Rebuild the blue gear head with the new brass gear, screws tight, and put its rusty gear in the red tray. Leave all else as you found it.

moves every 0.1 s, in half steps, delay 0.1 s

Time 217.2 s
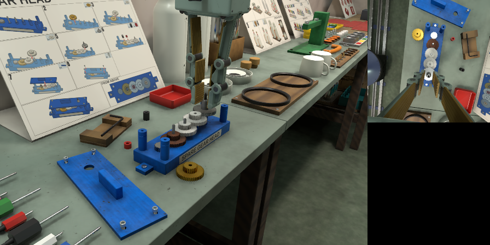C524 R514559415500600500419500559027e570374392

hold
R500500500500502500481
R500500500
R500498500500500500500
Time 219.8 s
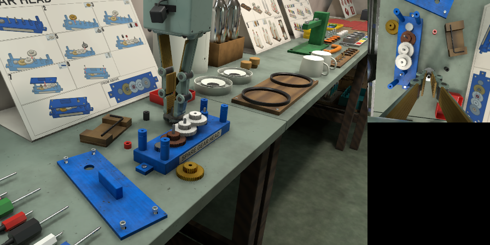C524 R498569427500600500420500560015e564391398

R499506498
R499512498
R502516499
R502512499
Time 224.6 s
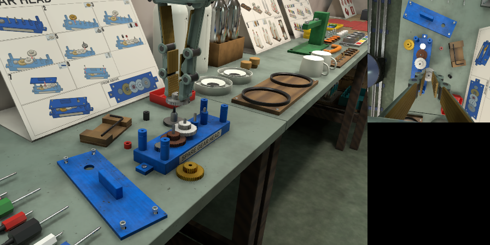C524 R496554414502600499420502560021e565381388

R472556512
R489556505
R498546501
R502536499
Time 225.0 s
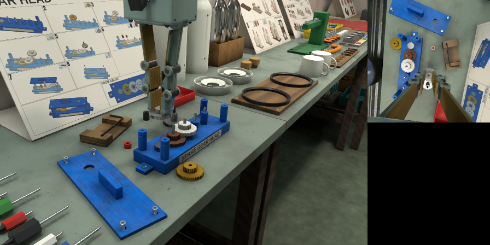C524 R491566416501600500420501560021e561391390

R502520499
hold
R500500500
hold
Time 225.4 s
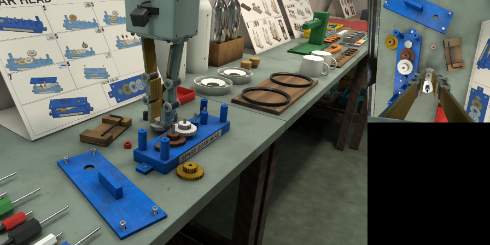C524 R491569416500600500420500560021e560393390

hold
hold
R500506500
R500514500
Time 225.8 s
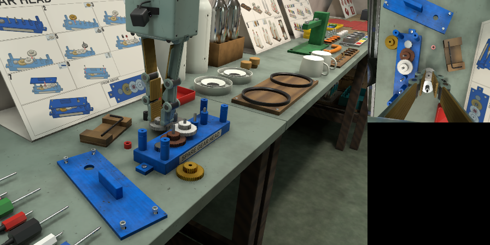C524 R491570416500600500420500560021e560393390

R500516500
R500514500
R500508500
hold
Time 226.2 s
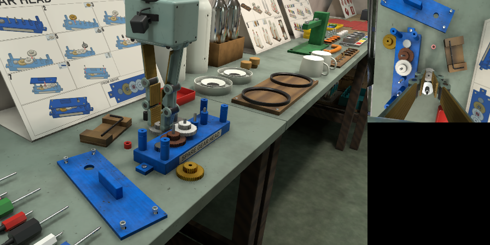C524 R491573416500600500420500560021e559395390

hold
R502500499500500500514
hold
R500500500
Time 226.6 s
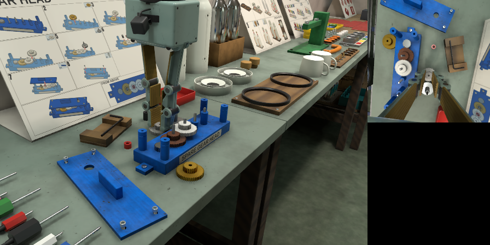C524 R491573416500600500420500560033e559395390

hold
hold
hold
R500472500
R502444499
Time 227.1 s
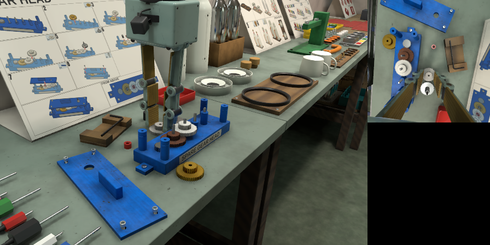C524 R491572416500600500420500560036e560394390

R508428490
R515434480
R532452461
R544470448
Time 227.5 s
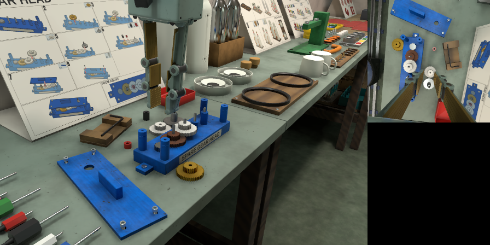C524 R493558413499600501420499560036e565380386

R545490445
R540498453498500497500
R528516466
R514536481
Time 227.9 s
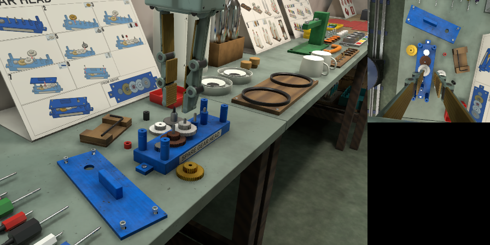C524 R502556402499600501420498560036e566374381

R505544494
R503536498
R500518500
R500504500
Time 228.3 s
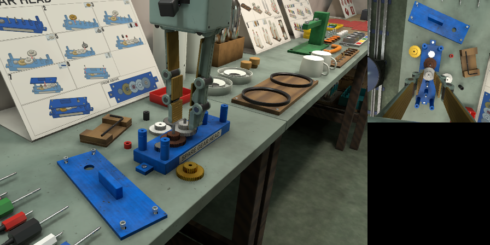C524 R504564400500600500420500560036e563380381

hold
R500500500500500500479
hold
hold
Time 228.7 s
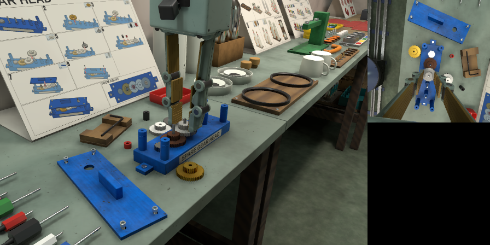C524 R503564400500600500420500560029e563380381

hold
hold
hold
R500476500
R498454501
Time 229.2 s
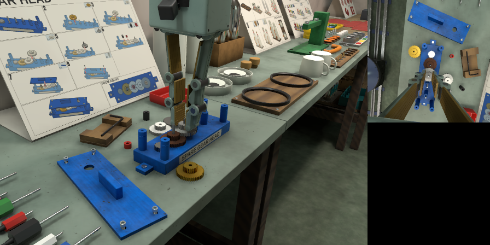C524 R503564400500600500420500560021e564378381

R492442503
R482452505
R461474510
R441494514
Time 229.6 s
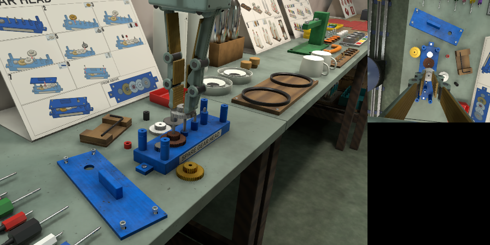C524 R501553401500600500420500560021e566373380

R429510517
R429520517
R443534512
R462550509
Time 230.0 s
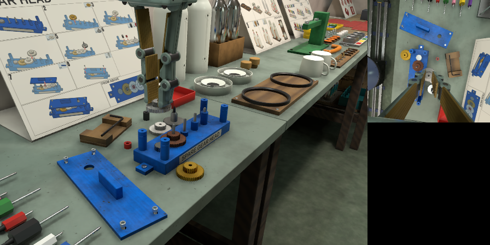C524 R487555404502600499420502560021e560386381

R481554504
R494550502
R500542500
R502532499
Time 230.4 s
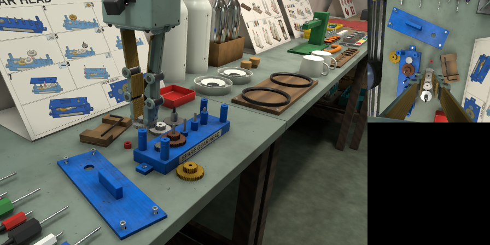C524 R483566405501600500420501560021e557394382

R500516500
R500506500
hold
hold
R500506500
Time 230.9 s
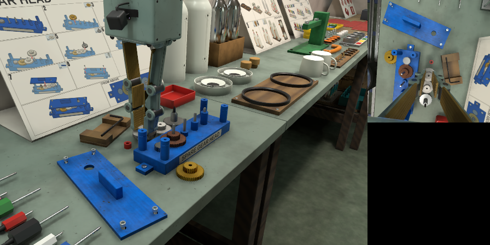C524 R483570405500600500420500560021e557396382

R500512500
R500516500
R500514500
hold
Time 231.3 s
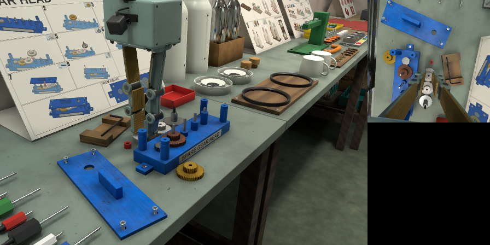C524 R483572405500600500420500560021e556398383

hold
R500502500
hold
R500502500500500500514
hold
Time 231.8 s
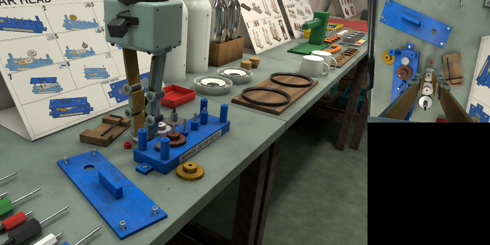C524 R483572405500600500420500560021e556398383

hold
hold
hold
hold
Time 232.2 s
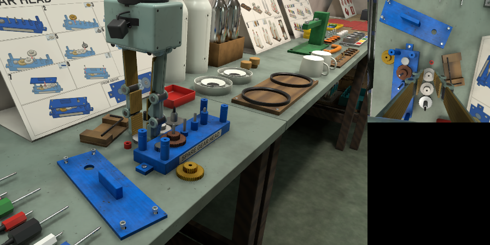C524 R483573405500600500420500560036e556398383

hold
R500472500
R502444499
R510426493
R520434484
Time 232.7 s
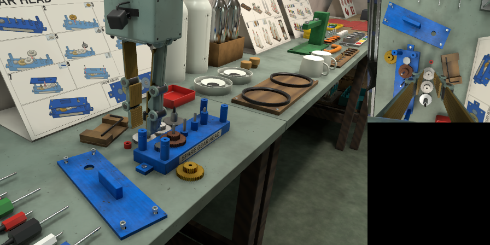C524 R483565405499600500420499560036e559389382

R539452468
R556472454
R558494453
R549506462
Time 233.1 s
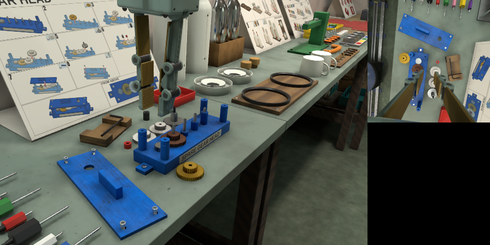C524 R492556397498600500420499560036e563377377

R532528476
R515548490
R503550498
R500536500
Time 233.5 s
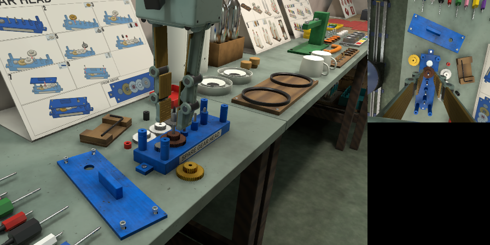C524 R498563393500600500420499560036e561381376

R500518500
hold
R500498500
R500498500500500500479
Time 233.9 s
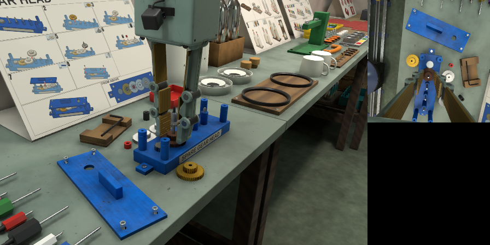C524 R498566393500600500420500560036e560383376

hold
hold
hold
hold
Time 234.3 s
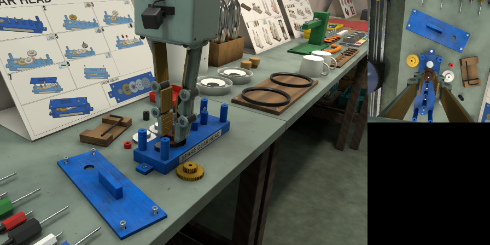C524 R498566393500600500420500560022e560383376

hold
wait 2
R500472500
R500446500
R499430506500498500500
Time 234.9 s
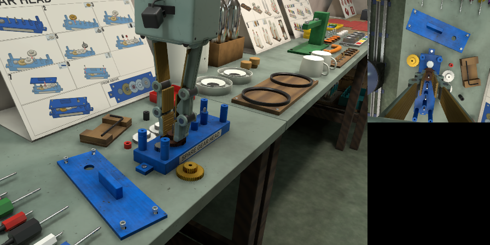C524 R498563393500600500420500560022e562379376

R500440517500496500500
R498462540500492500500
R499484562499488498500
R497500587499482498500
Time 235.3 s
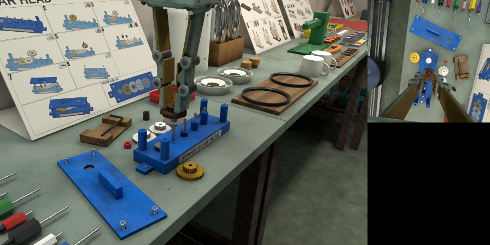C524 R498552399499600500417499556022e566374380

R497504604500478500500
R498504613501478502500
R499506615501478502500
R498504613504476502500
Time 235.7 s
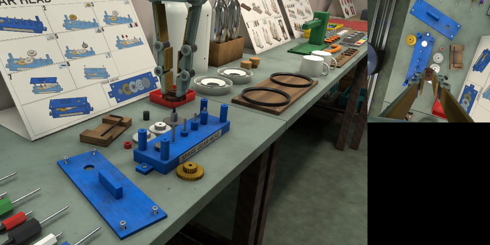C524 R498553421501600498409501542022e568380395

R496504614504476502500
R497506612504476502500
R496504610504478502500
R498504599504480502500
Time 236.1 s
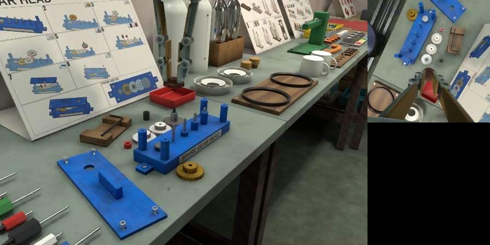C524 R497554445501600499403501524022e571388409

R497508587504482502500
R498526564504486502500
R499542544504492502500
R499546523504496502500
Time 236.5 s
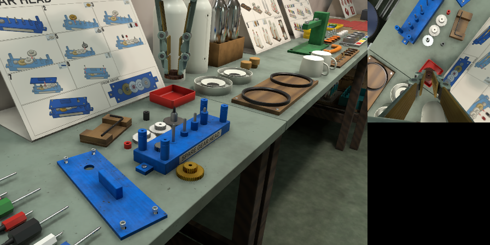C524 R497558462501600499401501513022e572397418

R499536506
R499518498
hold
R500498500500500500500
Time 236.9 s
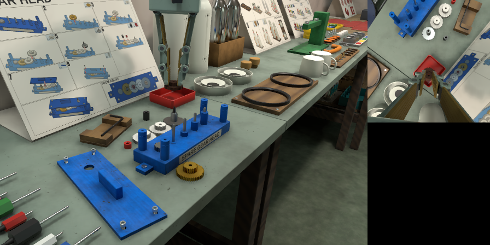C524 R497564464500600500401500511022e571400418

hold
R501504497
R497516492
R496532488
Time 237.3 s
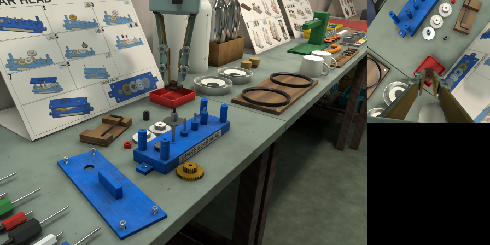C524 R497565464500600500401500511022e571401418

R496538491
R498528497
R500514500
hold
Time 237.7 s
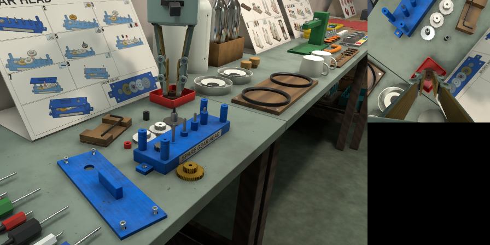C524 R496572462500600500401500511022e569406418

hold
R500500500500500500510
hold
hold
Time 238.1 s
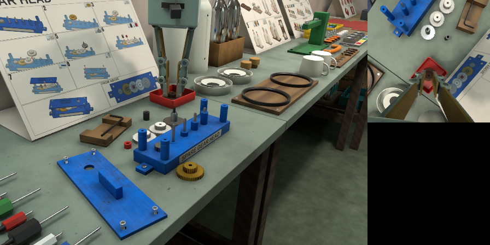C524 R496572462500600500401500511022e569405418

hold
hold
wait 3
R500474500
R499448498
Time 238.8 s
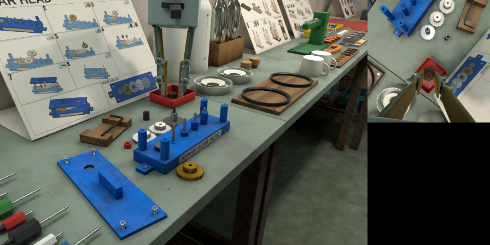C524 R496572462500600500401500511032e570404418

R500432490500506500500
R504442478499514498504
R506464459499524498500
R506484442499534498500
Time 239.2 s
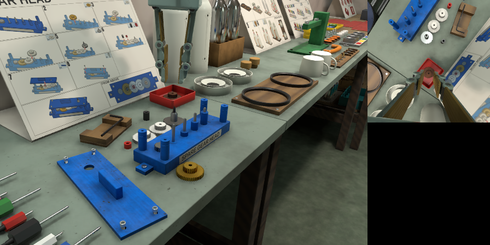C524 R497559459499600500402499519035e572393414

R508498427499544498500
R509498418499550498500
R510498413499550498500
R510500413499552498500
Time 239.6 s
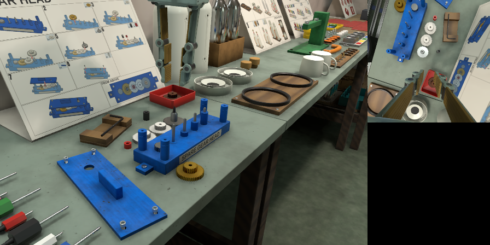C524 R498558443499600501414499550036e570385404

R510498413499552498500
R511498414496552498500
R510500416496552498500
R510500413497552499500
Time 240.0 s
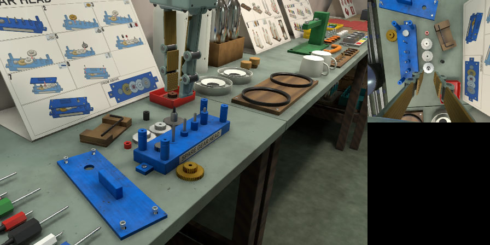C524 R500558424499600501440499580036e568379394

R509500411499552498500
R510498413498550497500
R510498416496550498500
R511500414497552499500
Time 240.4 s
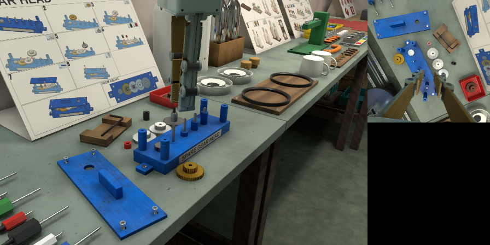C524 R502557405500600501475499597036e566375382

R510500413497552499500
R511500414497552499500
R510498423497548499500
R507502429497542499500
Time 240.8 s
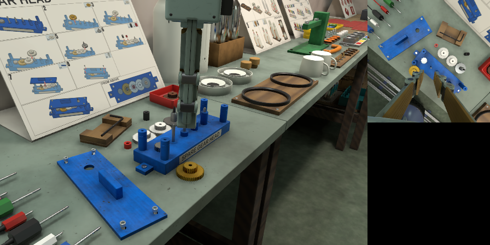C524 R505557387499600501514499599036e565371370

R507518444498532497500
R506532459498524497500
R502538479497512499500
R500532493498504501500
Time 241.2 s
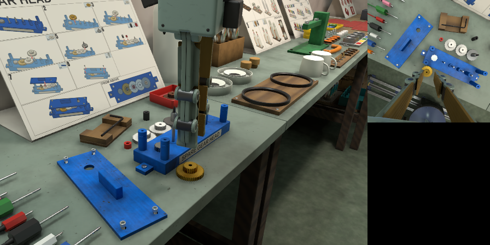C524 R506562376501600501536499593036e562375364

R499518498
hold
hold
hold
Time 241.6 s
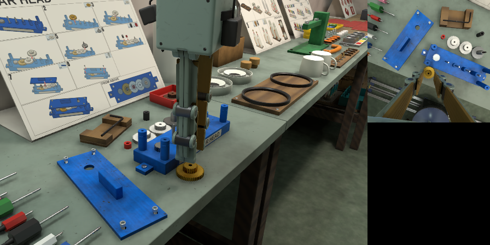C524 R506565375500600501537499593036e561377364

R502518499
R503536498
R502538499
R500526500
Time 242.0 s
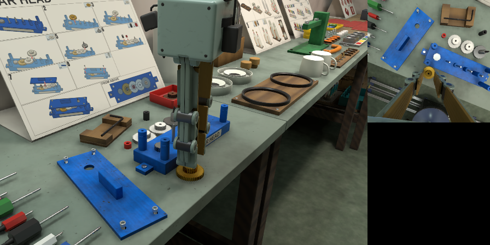C524 R506570375500600500537500593036e558381365

R500512500
R500506500
hold
R502500499500500500479
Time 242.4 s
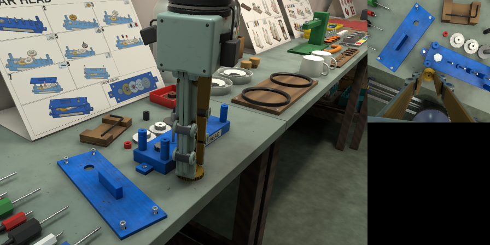C524 R506573375500600500537500593036e558383365

R500500500
hold
hold
hold
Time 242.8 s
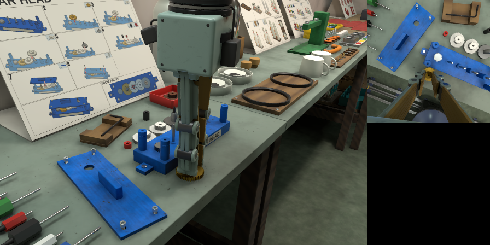C524 R506573375500600500537500593022e558383365

hold
R500500500500500500492
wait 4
R500472500
R500442500
R501424502500496500500
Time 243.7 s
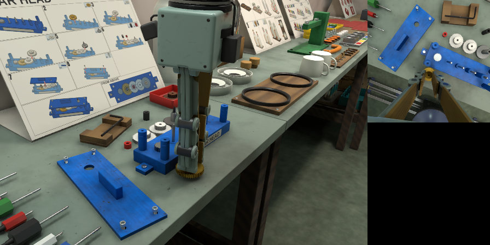C524 R506567375499600500537500593022e560378365

R498430504499490498500
R494450512498476497500
R489470520499458498500
R488492528500444500500
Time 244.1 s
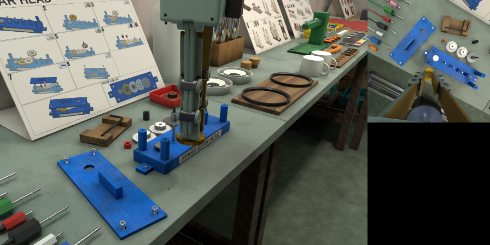C524 R505556378500600500519500598022e565370366

R485498532500434500500
R483500536501430502500
R485502535501430502500
R484500533501430502500
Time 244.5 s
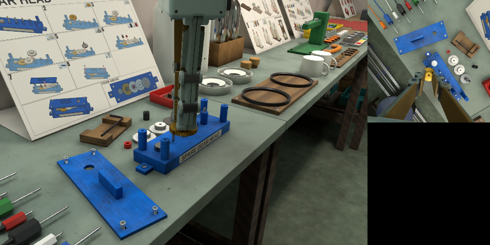C524 R502555385500600499468501595022e564372370

R484500533501430502500
R484500530501438502500
R488500525501446502500
R491500518501460502500
